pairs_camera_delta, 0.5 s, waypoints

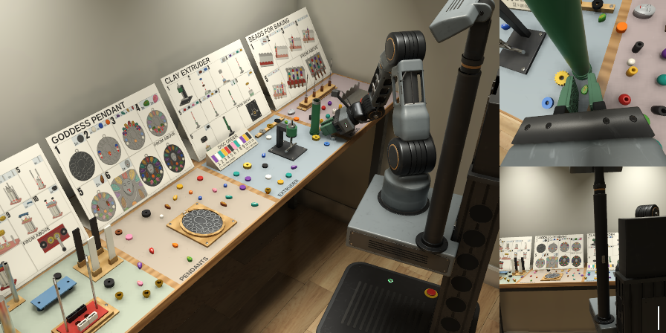R 272 -136 2123, -81 37 45, 20 -55 81, 19. Base. Camera 1879, 0 -83 -56

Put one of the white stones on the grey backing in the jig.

position x=+4 y=-4 z=-5 grip=-9 | base forward=+0 left=+0 turn_left=+0.0
